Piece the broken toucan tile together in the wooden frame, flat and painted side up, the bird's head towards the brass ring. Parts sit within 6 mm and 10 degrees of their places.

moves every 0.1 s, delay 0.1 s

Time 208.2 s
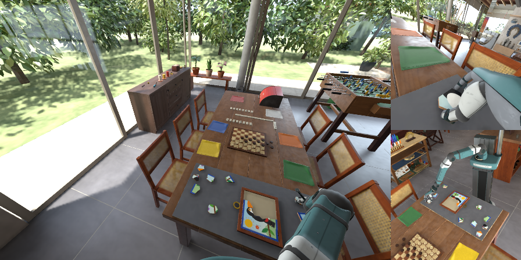C538 R678741367494591542599498517040t515509625i515584625m506543568e614624305

Rt500496500m500501504
R500499500m500500503
R500497500
R500489500499498499500t500505500i500496500
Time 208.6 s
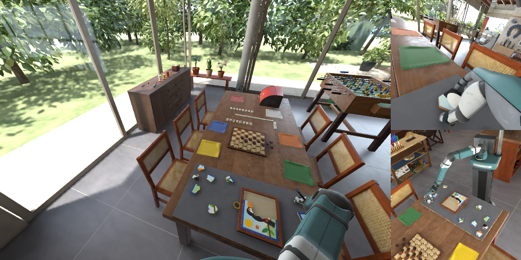C538 R678741367494591542598498517045t515504625i515585625m506543573e614624305

R499483501496495497500t500510500i500492500m500500497
R498486502492488493500t500504500i500499500m500500501
R497494503487482490500i500503500m500500501
R496498504482475486500
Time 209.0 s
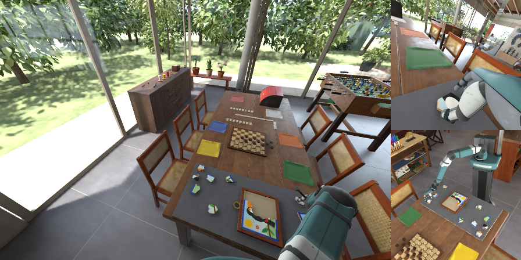C538 R678736367496594534595493529037t515511625i515581625m506543573e613619305

R495499504478470483500
R494497504477467481500
R493496505477467481500
R492494504479469482500
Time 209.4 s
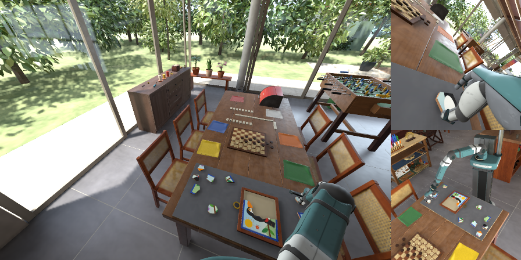C538 R676735368513599505570487570039t515509625i515584625m506543574e612617307

R493493503481472484500
R495494502485477487500
R496497501489484491500
R498498501494492495500
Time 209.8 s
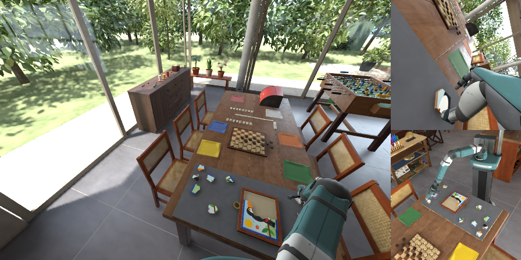C538 R675733368536593489537496593040t515509625i515584625m506543574e610614309

R499499500498497498500
hold
R500500500
R501501500
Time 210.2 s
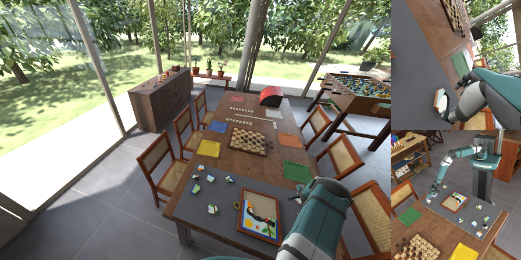C538 R675732368539591488533498595040t515509625i515584625m506543574e609613309

R504509499
R508517497500500499500
R506519498
R502515499t500503500i500497500
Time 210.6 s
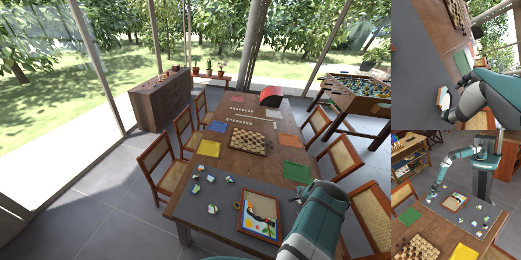C538 R677737367540591488533498594040t515509625i515584625m506543574e610617309

R500511500i500496500
R500508500500500500500t500503500i500496500
Rt500504500i500495500
Ri500495500
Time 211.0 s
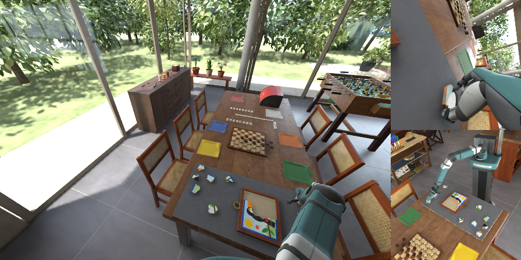C538 R677741367540591488533498594035t515512625i515580625m506543574e610623309

Rt500503500i500495500
Rt500504500i500499500
Rt500503500i500497500
Rt501507499i501493499m500500498
Rt501510498i501489498m500500497
R500500500501501501500m500500497
R501500500503507506500t501512499i501489499m500500497
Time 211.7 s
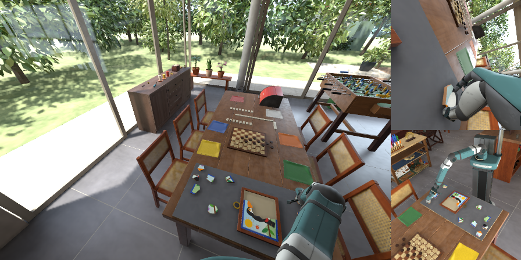C538 R677741367540591488533498594030t515515624i515576625m506543572e610623309

R502499500505514512500m500500497
R504499499509522517500m500500497
R504499498513528519500
R504500498516531519500i501488498m500500497
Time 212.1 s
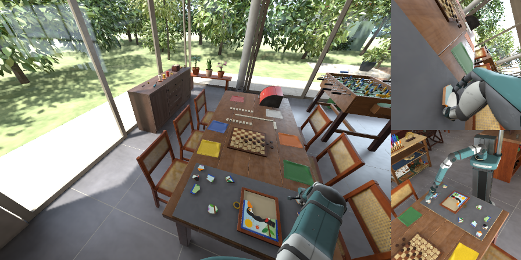C538 R677741367523597489551498586029t515516624i515576626m506543568e611623308

R504500497517532517500
R503500496519532515500t502510499m500500497
R502501496520531513500
R501501496519527510500
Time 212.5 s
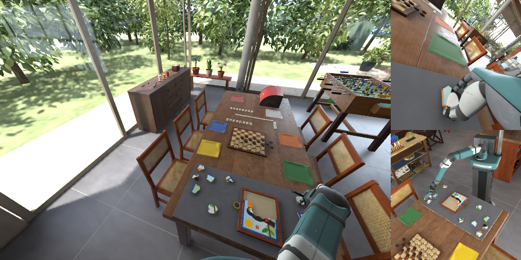C538 R678741367497599510584498554029t515516625i516576626m506543565e613624306

R500501496516520506500t501508499i500491499m500501499
R500501497510511503500t500503500i500497500m500501500
R500500499t500499500i500501500m500500501
Rt500497500i501503500
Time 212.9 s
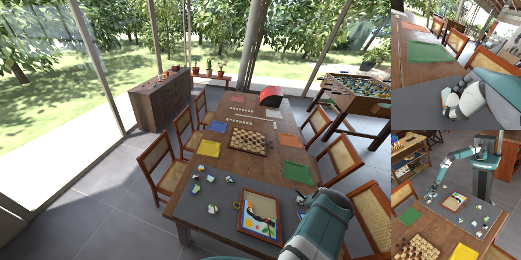C538 R678741367493594533596498526030t515515625i515576626m506544564e614623305

R500500500500500500500t500495500i501505500
Rt500493500i500507500m500499504
Rm500500506
Rt500497500i499502500m500500506
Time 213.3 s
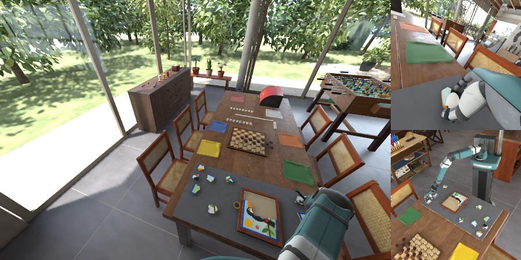C538 R678741367493594534597498526037t515511625i516582626m506543566e614623305

Rt500499500m500500505
R500499500t500501500
R500497500t500497500i500503500m500500502
R500489500499498499500t500498500
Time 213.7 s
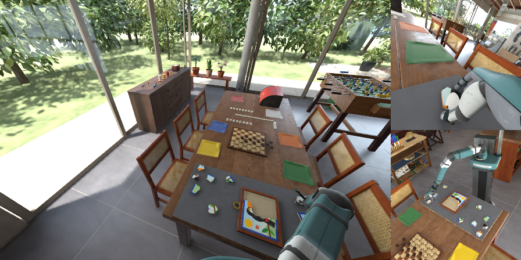C538 R678741366493594534597498526041t515508625i515584626m506543573e614623305

R499483501497495497500
R498486503493488493500
R497494504488482490500
R496499505484475486500
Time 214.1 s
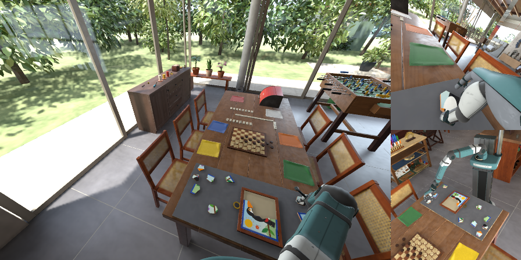C538 R677736367495596528594495534044t515506625i515587626m506543574e613618305

R494500506481470482500
R493498506480468481500
R492496506480468480500
R493494504481470481500
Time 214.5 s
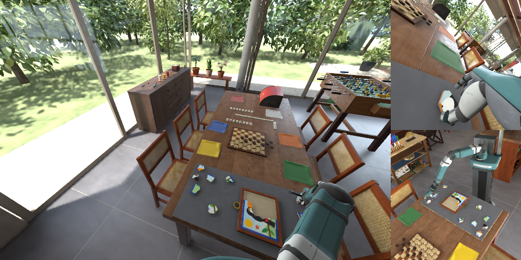C538 R676736368513599504570488571044t515506625i515587626m506543574e611617307

R494493504483473483500
R495494503486478486500
R496497502490485490500
R498498501495492495500
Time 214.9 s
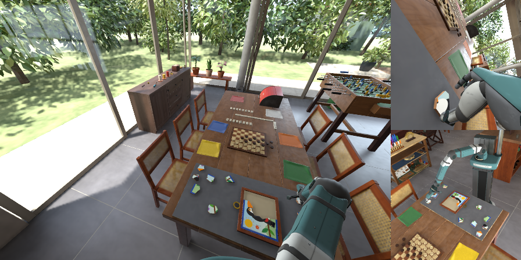C538 R674733369538592490535496594044t515506625i515587626m506543574e609614309

hold
hold
hold
R504509498500500499500
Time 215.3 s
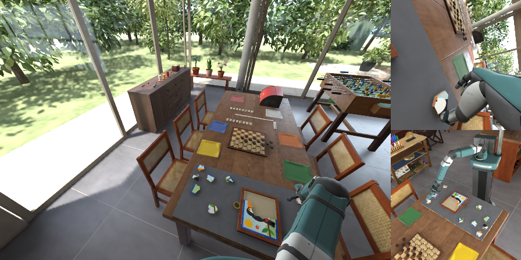C538 R674732369543589489528498596044t515506625i515587626m506543574e609613310

R508518497500500498500
R507520498
R503515499t500503500i500497500
R500510500
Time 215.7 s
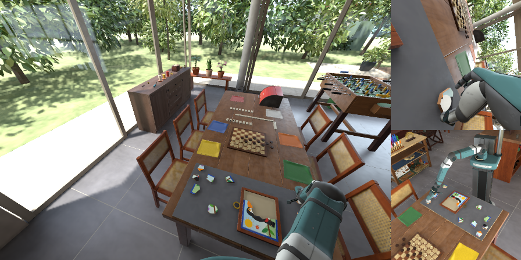C538 R676739368545589489528498596044t515506625i515587626m506543574e609620309

R499507500t500504500
R500504500t500503500i500497500
Rt500503500i500497500
Rt500503500i500497500
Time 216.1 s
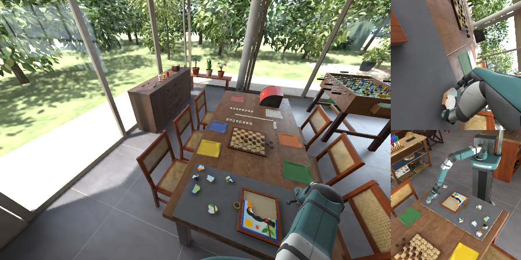C538 R676741368545589489528498596038t515510625i515583626m506543574e610623309

Rt500503500i500496500
Rt500504500
Ri500499500
Rt500502500i500497500
Rt501506499i501493499m500500498
Rt501510499i501489498m500500497
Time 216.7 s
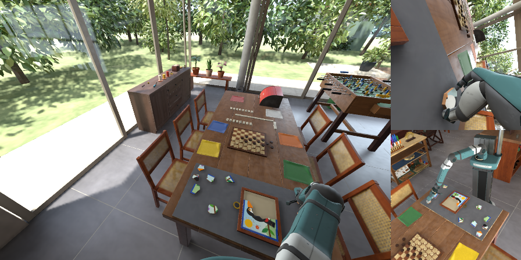C538 R677741368545589489528498596035t514512625i515580626m506543574e610623309

R500500501500500501500m500500497
R501499501502505505500t502513499i501490499m500500497
R502499500504511511500t501513499m500500497
R503499499507519516500m500500497
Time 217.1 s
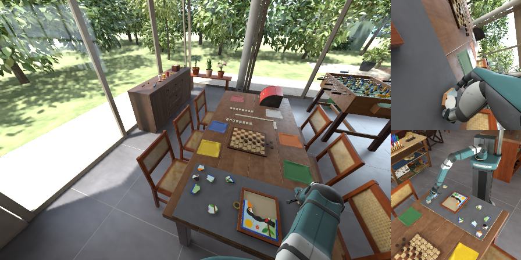C538 R677741368540591488533498595034t515512624i515578625m506543570e610623309

R504499500510524519500t501511499i500489499m500500497
R504499499512527518500
R503499498513527517500t503511499m500500497
R503500497514527515500
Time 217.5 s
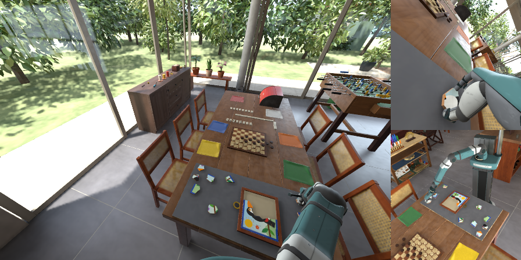C538 R677741368511599494564498577033t514513624i515579625m506543566e611624308

R503500497516527513500
R502500497517527511500t501511499m500501498
R501501496519527510500
R500501496521527509500
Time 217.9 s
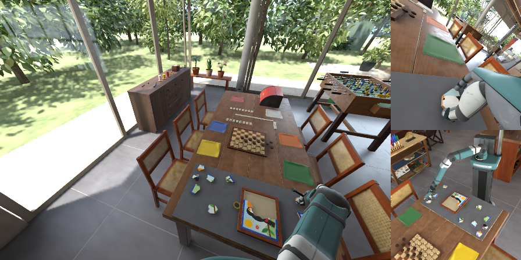C538 R677741368494598516589498546033t515513624i515579625m506544563e612624306

R500502495522526508500
R499503495525524505500
R498503495527523503500
R498503496525518502500
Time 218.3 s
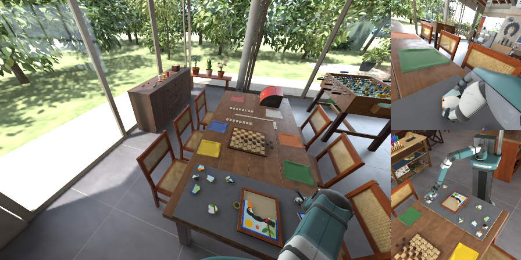C538 R677741367497586551600498510033t515513624i515579625m506544563e613624305

R499501497519512500500
R500492500500500500500
R500479502483489500500
R493471501484489500500
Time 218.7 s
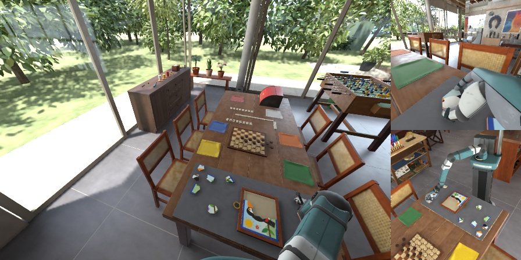C538 R677739367501579562600498500033t515513624i515579625m506544563e614626305

R482473497492494501500
R468483494497496502500t500511499i502488499m500501500
R457492492498496502500
R452498491499496503500
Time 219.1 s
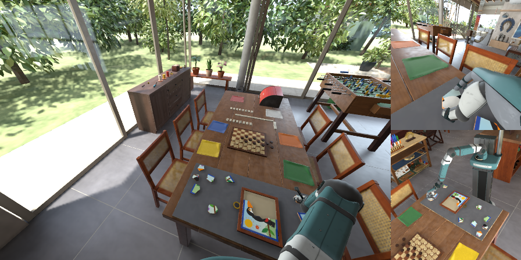C538 R667730365495585552600500510034t515513624i515579626m506545563e612610306

R451500492499496503500
R451500492498496503500
R451500492498495503500
R451500491498495503500
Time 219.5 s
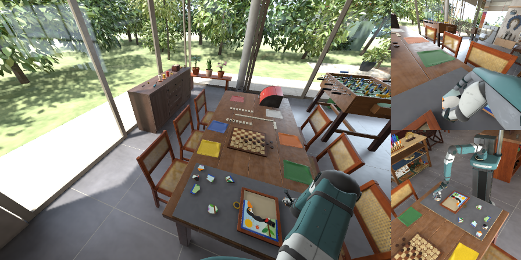C538 R647730360489586550599504515034t515513624i516578626m506545563e607602308

R451500491498495503500
R452500492498494503500
R452500492498494502500
R451500492498493502500
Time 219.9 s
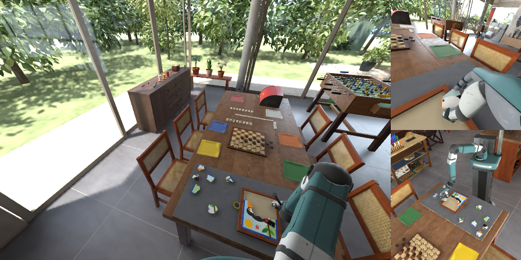C538 R627730356482587546597508523034t515513624i516578626m506545563e601597312

R451500492498493503500
R454500493498493503500
R458501494498493502500
R467507495499495502500
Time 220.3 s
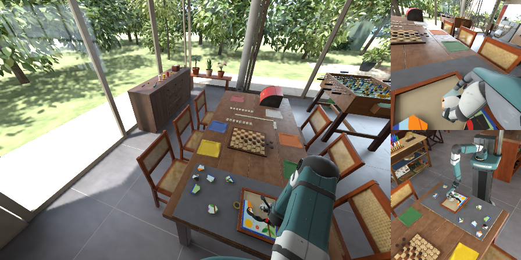C538 R607730352475588541594512532034t515513624i516578626m506545563e594594316

R476513497499496501500
R487511499
R495504500
R499500500500500501500
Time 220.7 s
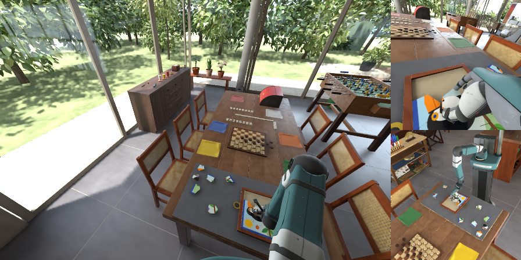C538 R599734350472588539592513536034t515513624i516578626m506545563e590598320

hold
hold
R501502502
R501504502501500500500
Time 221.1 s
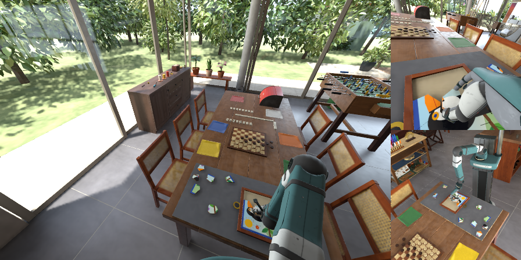C538 R599734350472588539592514536034t515513624i516578626m506545563e590598320

R501507501
R501508501t500508499i500491499
R500507500t500503500i500497500
R500504500t500499500i500501500
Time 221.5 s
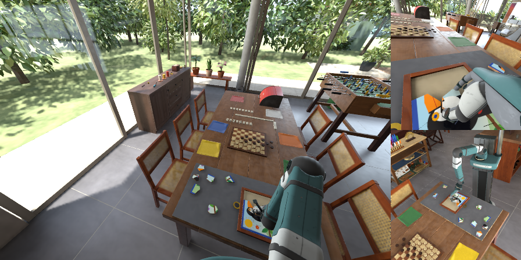C538 R599737351472587539592513536034t515513624i515579626m506545563e591600321

Rt500497500i500503500
Rt500495500i500505500
Rt500494500i500508500m500499505
R500499499500501501500t500496500i500506500m500499506
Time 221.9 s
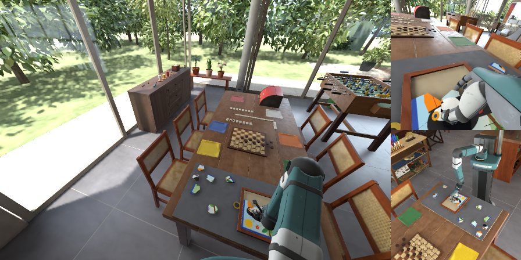C538 R599738351472587540592513536040t515509624i515583626m506545563e591602321

R500498499499504504500m500500506
R499497498497506507500m500500506
R497498497m500499505
R495499497499501502500
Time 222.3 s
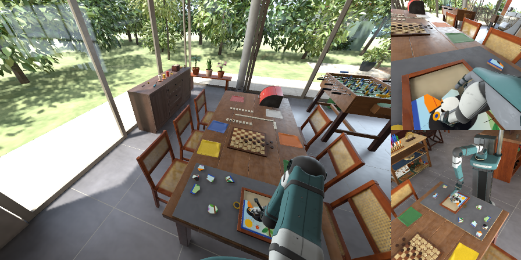C538 R598737351469586539593520530045t515506624i515588626m506544572e591600321

R494500497m500500502
R495500498
R497500498i500499500
hold
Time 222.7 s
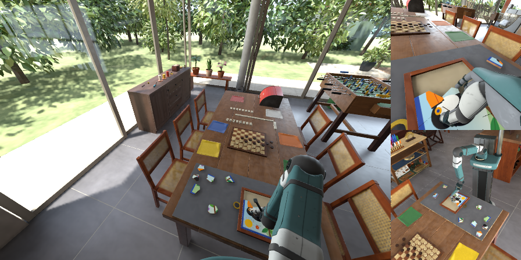C538 R596737349468586539593521530045t515506624i515588626m506544574e590599321

R499500500i500498499
hold
hold
R500500500500500500500
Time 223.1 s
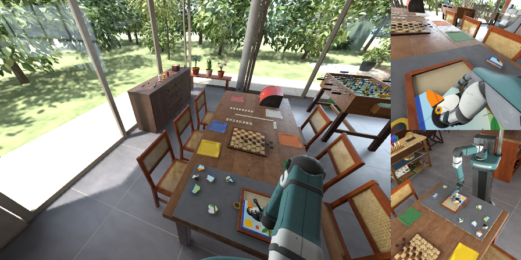C538 R596737349468586539593521531045t515506624i515588625m506544574e590599321

R501495500
R502486501i500498501
R497483505500497499500t500501500i500498501
R487487511499492498500i500500501
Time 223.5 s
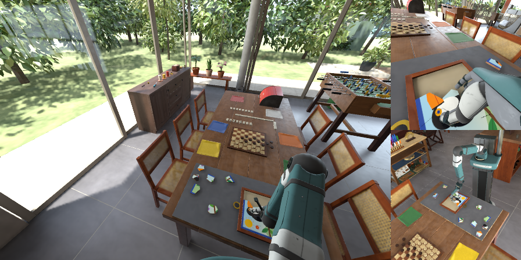C538 R597733350468586539593521531045t515506624i515587625m506544574e589596321

R473493521498484496500
R459497530497477493500
R450498535497473492500i500500499
R447499536498473492500
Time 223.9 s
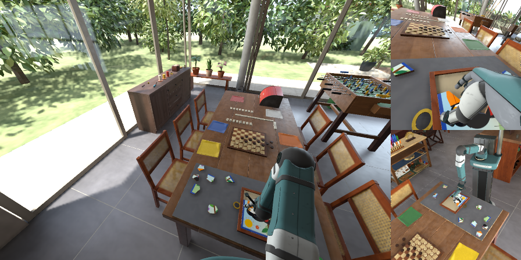C538 R584731359466590527583515553044t515506624i515587626m506544574e580592324

R446499536498473492500
R446499536498473491500
R445499536499473491500
R445500535500475491500
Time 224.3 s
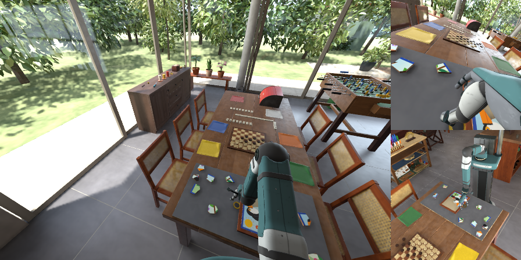C538 R562730373470595511557508581044t515507624i515587625m506544574e564592329

R445500535500475492500
R445499535501476491500
R445499534501476491500
R445499533501477491500
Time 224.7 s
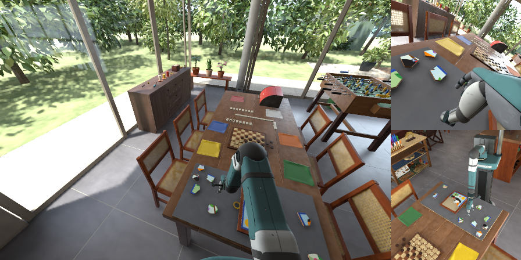C538 R540731387481598502525502597044t515507624i515587625m506544574e548594332

R446499533502478492500
R446500533502479492500
R448500532502480492500
R450500530503481492500
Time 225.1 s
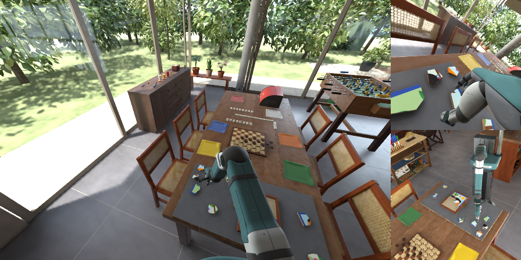C538 R518731401493600500493500600044t515507624i515587625m506544574e536599332

R458501524503484493500
R469504518502488495500
R481505511501493497500
R491504504
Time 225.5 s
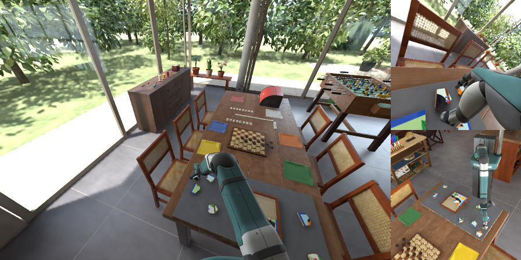C538 R503732411503600502471499596044t515507624i515587625m506544574e527607333

hold
hold
hold
R500509501
